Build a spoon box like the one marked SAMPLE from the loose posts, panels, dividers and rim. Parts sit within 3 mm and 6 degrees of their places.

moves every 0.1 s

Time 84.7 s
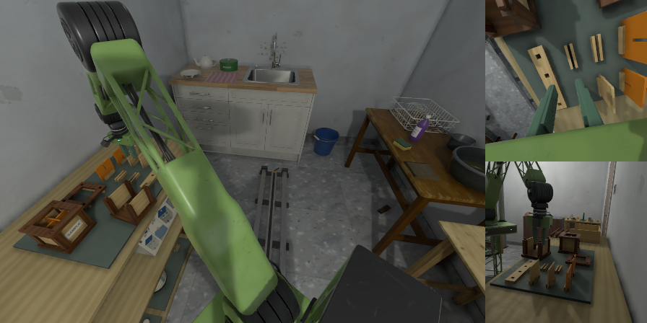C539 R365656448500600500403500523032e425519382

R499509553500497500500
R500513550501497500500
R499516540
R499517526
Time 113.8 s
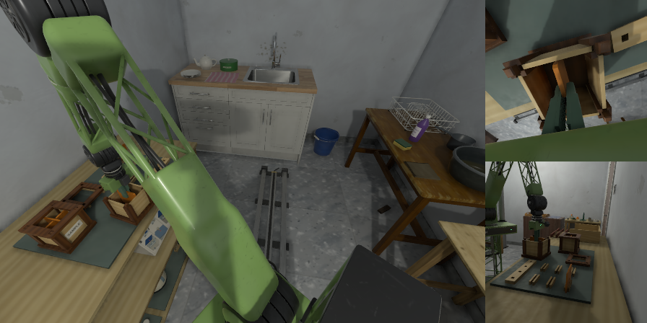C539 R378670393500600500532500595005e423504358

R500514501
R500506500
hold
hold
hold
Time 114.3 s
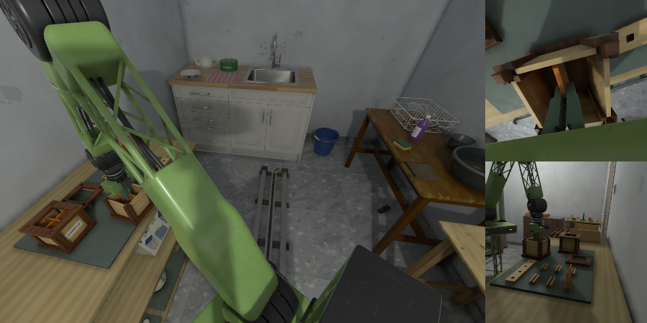C539 R378672393500600500532500595005e421507360

R500499500501500500518
hold
R500500500500500500500
hold
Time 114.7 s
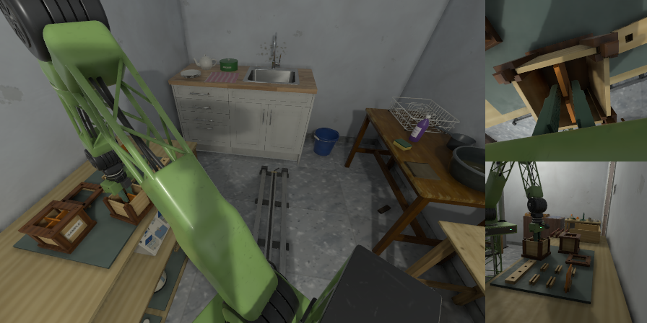C539 R378672393499600501532500595024e421506359

R500499500
R500491500
R500481500
R499467502
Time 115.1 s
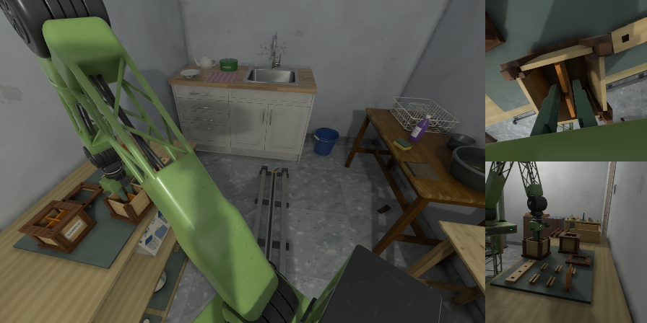C539 R378669393500600500532500595024e423504357

R497458506500498500508
R490462519500492500500
R482473534500485500500
R477489544500479499500
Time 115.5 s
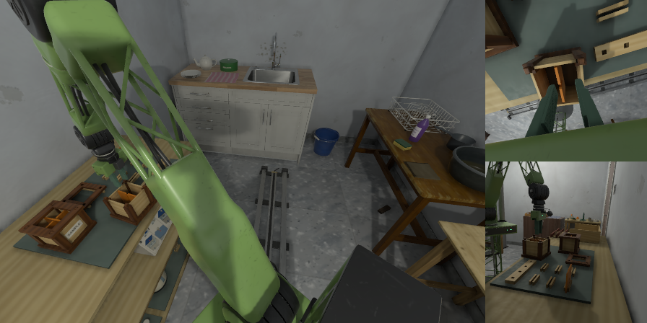C539 R374652402499600500521500598032e430499355

R476499546500475500500
R474504547500472500500
R475505548500472500500
R475504548500473500500
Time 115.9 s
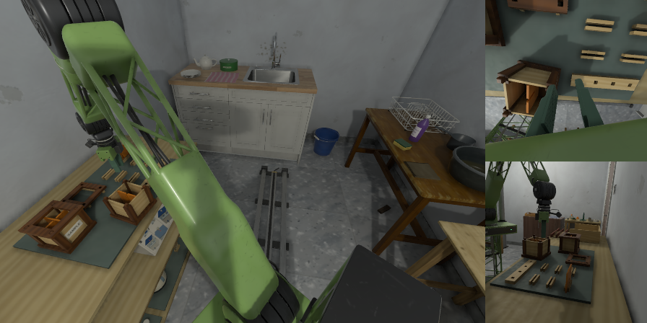C539 R364652420500600500485500599032e424509367

R474504548501472500500
R474504548501472501500
R475504547500473501500
R475505547501473500500
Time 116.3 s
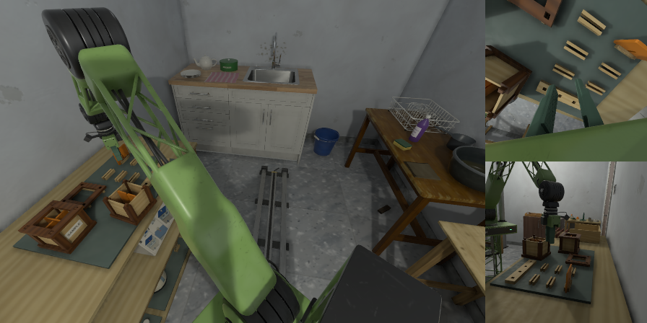C539 R353654441500600499446500584032e418522379

R474505547501472500500
R475506548501472501500
R475507548501473501500
R474509547501473500500
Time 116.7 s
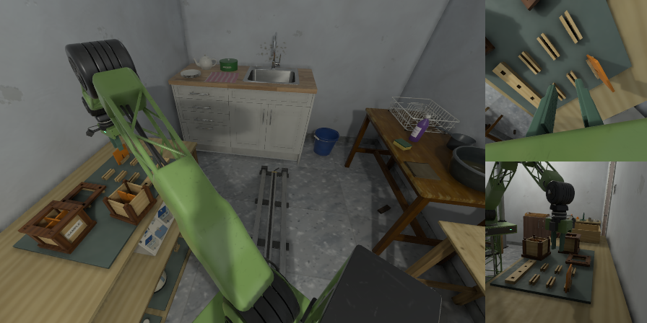C539 R342656462500600500416500554032e411539391

R475511545500474500500
R478513542500480501500
R482514535501487501500
R487515523501493500500
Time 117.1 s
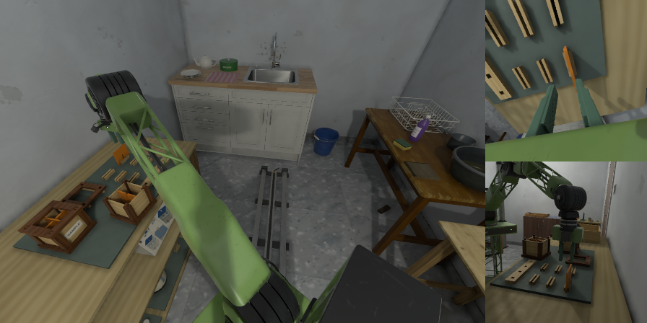C539 R331661482500600499402500521032e405560402

R493514511
R497509504
R499504501
hold
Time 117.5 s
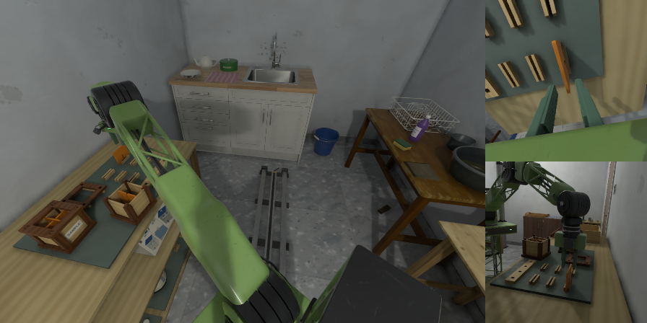C539 R329665486500600500402500519032e403567405

hold
hold
hold
R500507500
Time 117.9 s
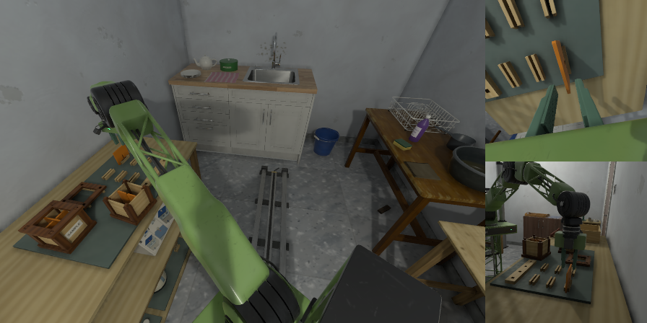C539 R329666486500600500402500519032e403566405

R500514500
R500522500
R500523500
R500519500
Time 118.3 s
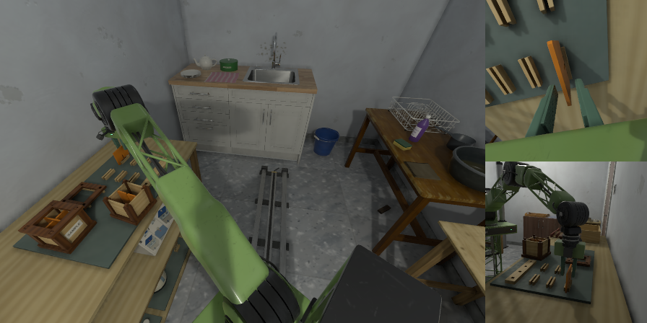C539 R329674485500600500402500519032e402570406

R500512499
R500505499
R500502500
hold
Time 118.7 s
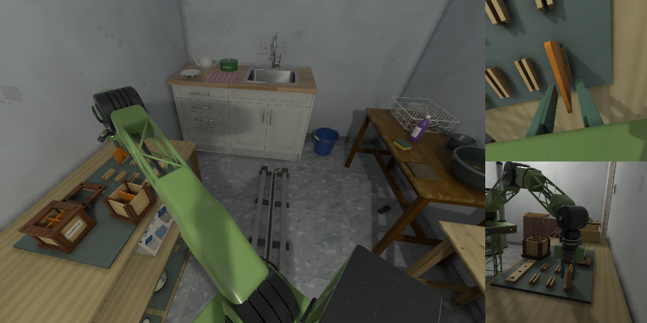C539 R329677485500600500402500519032e402571406

R500500500500500501468
hold
hold
hold
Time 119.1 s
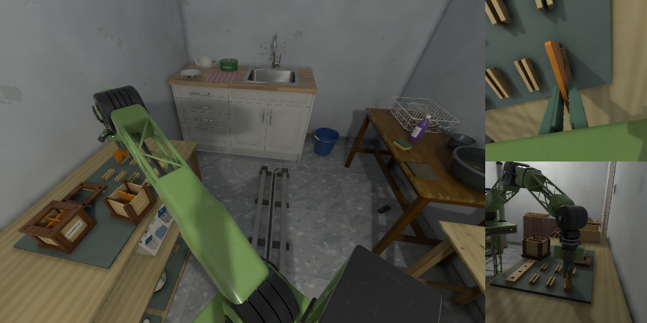C539 R329677485499600500402499519005e402571406

hold
hold
hold
hold
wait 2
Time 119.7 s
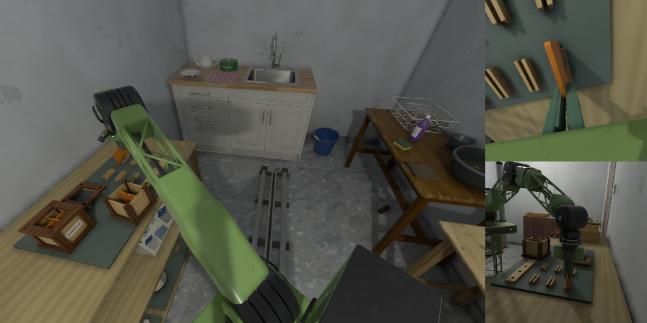C539 R329677485499600500402499519004e402571406

R500492500
R501482499
R505470492
R509464484
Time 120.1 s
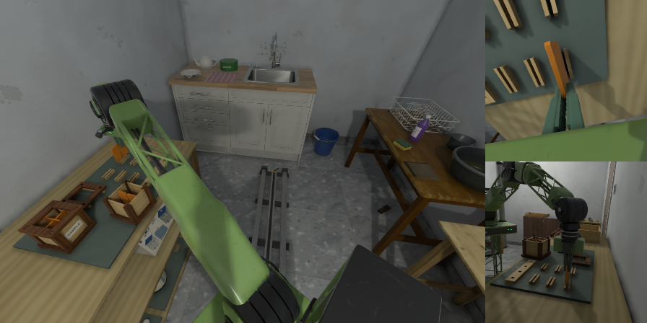C539 R331668483499600500402499519004e404566404

R516464473500501499500
R521472464
R524478460500502500500
R525481459
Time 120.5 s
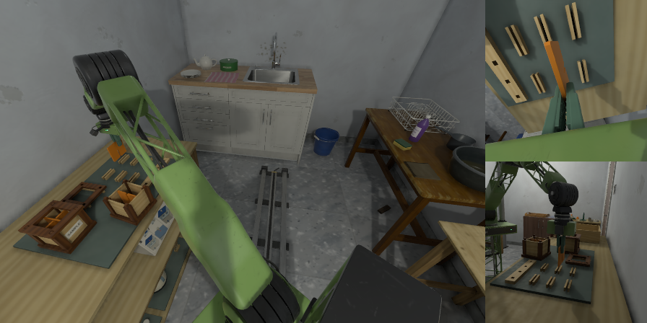C539 R340656467499600501402499522004e410543394

R525484458499502500500
R525485457499503499500
R526486457
R525487456499502500500
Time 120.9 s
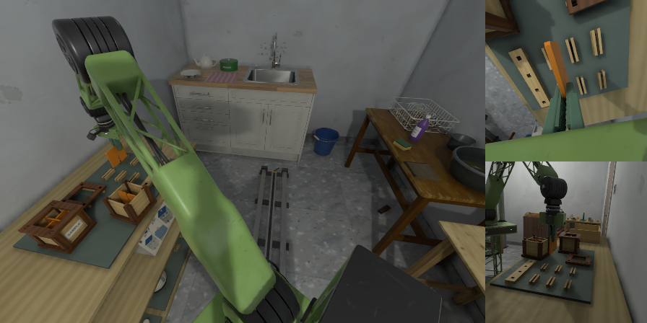C539 R351650448499600501403499525004e418524382

R525488456499502500500
R526489457500502499500
R526490457500502499500
R526490456499502500500
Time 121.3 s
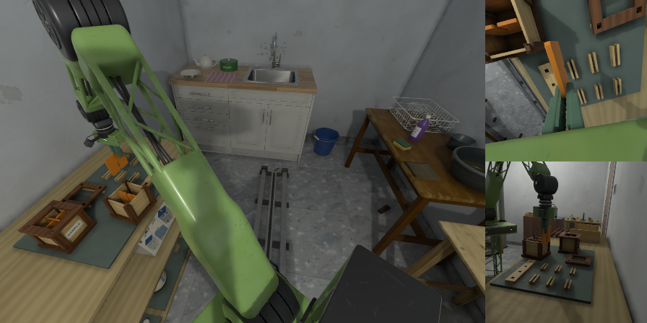C539 R362645429499600501404499528004e426509369

R526491456499502500500
R526493456499503499500
R526494456
R525497457500502500500
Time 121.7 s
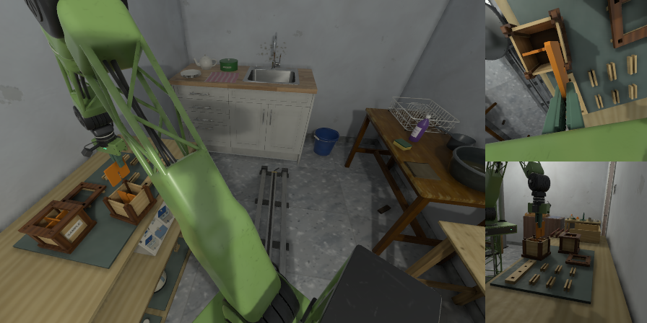C539 R374642410500600500405499531004e433497357

R522503462
R518510470
R510514484
R503513495
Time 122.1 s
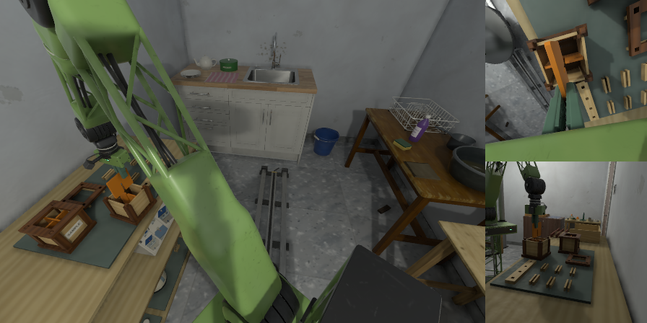C539 R380646399499600501405499532004e436493351

R500510500
R500504500
hold
hold
R499501500
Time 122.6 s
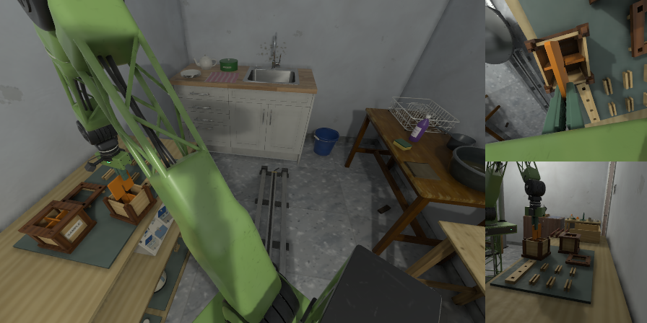C539 R380648399500600500405499532004e435494352

hold
R500500500
hold
hold
hold
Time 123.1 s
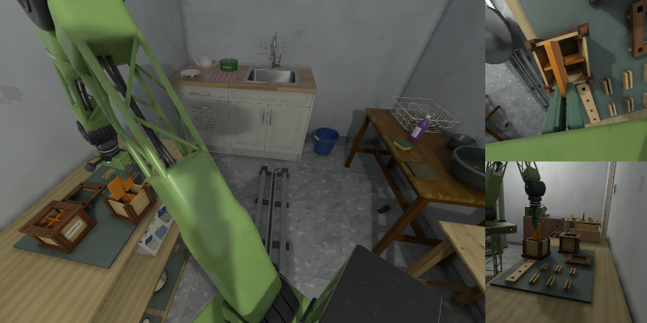C539 R380649399500600500405499532004e435494352

R500499500
hold
hold
hold
R500504500499501500500
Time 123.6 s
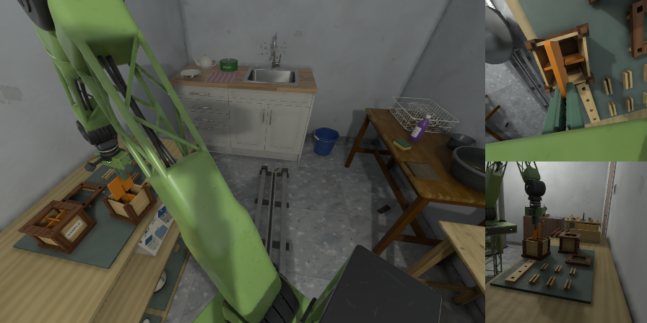C539 R380648399499600500405499532004e435494352

R500507500
R500510501
R500512500500500499500
R500519500
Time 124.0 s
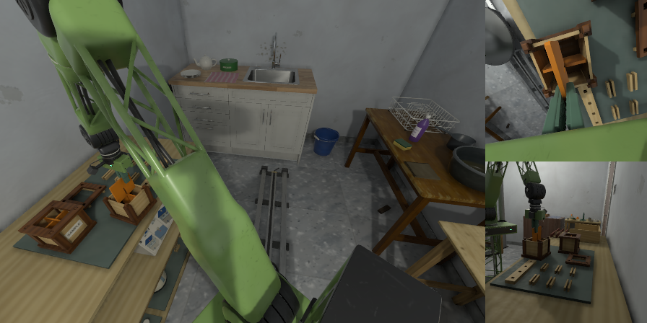C539 R380653399500600499406500533004e432497354

R500523500
R500519500
R500513500
R500509499
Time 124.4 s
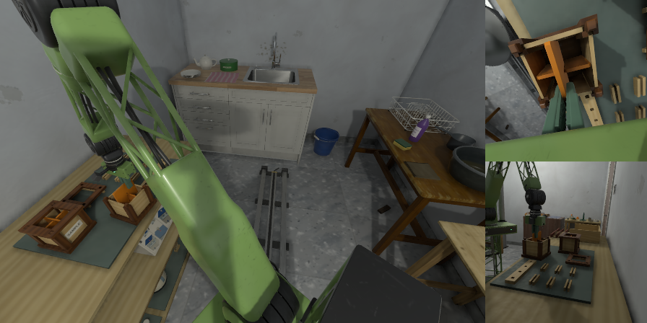C539 R380661399500600500406501533004e428501358

R500508500
R500505500
hold
hold
hold
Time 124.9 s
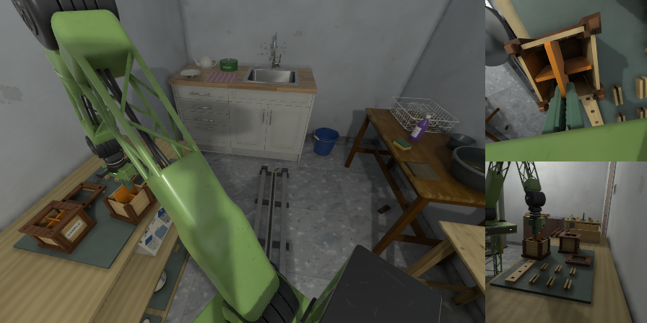C539 R380663399500600500406501533004e427502359

R500506500
R500512500
R499518500
R500519500
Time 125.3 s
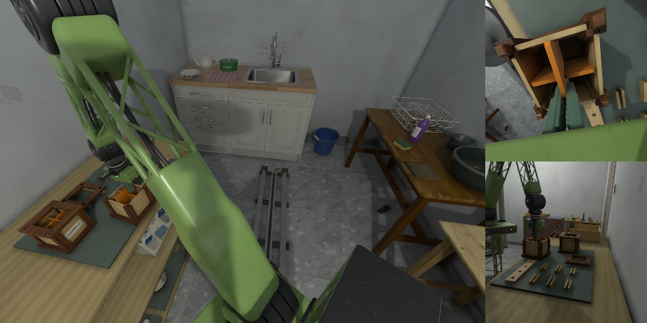C539 R380667399501600499406501533004e425505361

R500516500
R500509500
R500503500
hold
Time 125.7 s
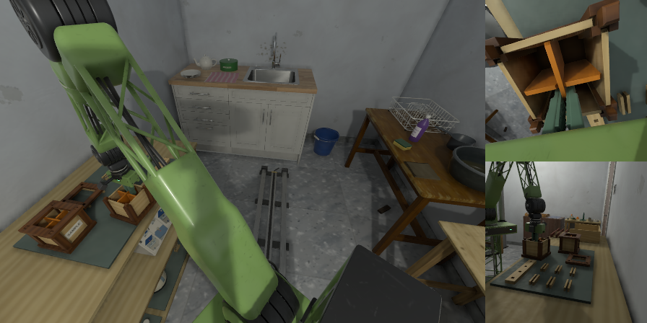C539 R380672399500600500406500533004e422508363

hold
hold
R500500500500500500518
hold
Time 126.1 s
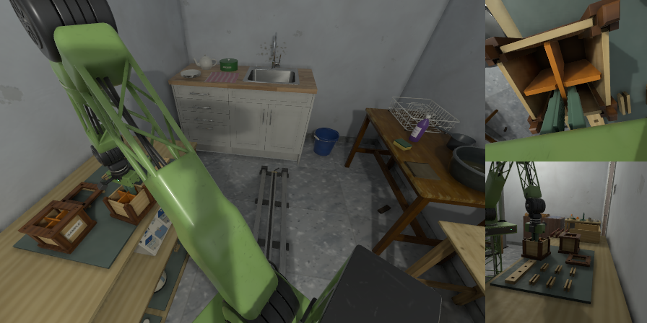C539 R380672399500600500406501533007e422508363

hold
hold
R500496500
R500488500
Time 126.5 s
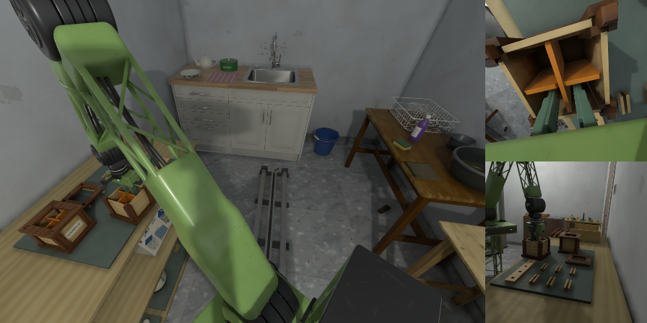C539 R380671399501600499406501533024e422507363

R500475500
R500462500
R492458501
R478463504
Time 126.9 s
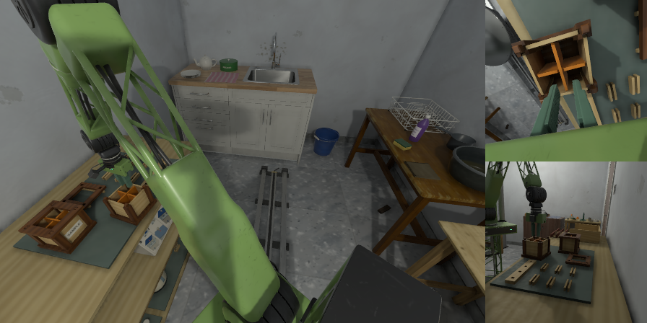C539 R377655399500600500406500533024e429499356

R464480506500499500518
R456499507500498500500
R451512509500497500500
R450516509500497500500
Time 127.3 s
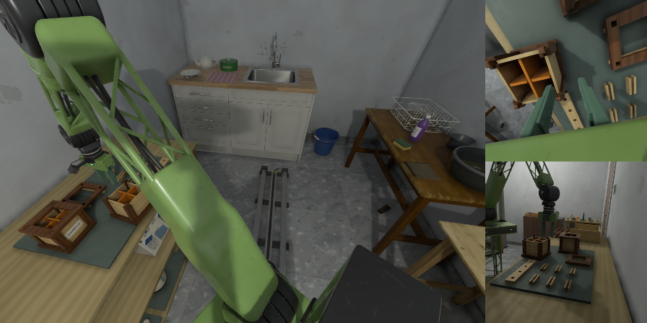C539 R360654402501600500405501530042e421504356

R451515508500497501500
R450515508500497501500
R450515509
R451516509500498501500
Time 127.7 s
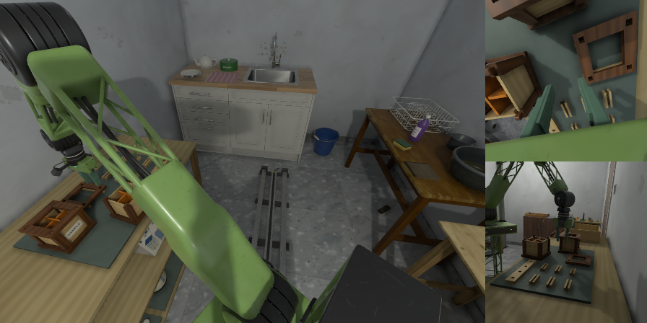C539 R336661406500600499404501526042e407517359

R451516508501497501500
R451516508501497501500
R451518508500497500500
R452520509500497500500
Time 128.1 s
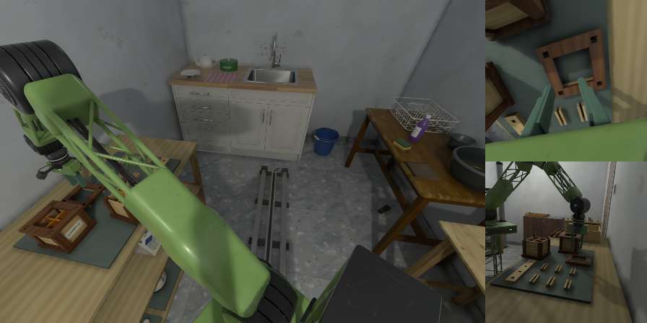C539 R317668410501600499403501522042e393532362

R455521508
R461522506501499501500
R471521505501499501500
R483519503500499501500
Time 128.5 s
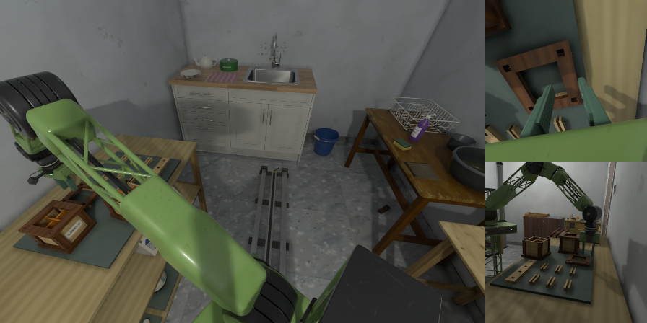C539 R300677412501600500402501520042e382549364

R493513502
R498507501
hold
R501500500
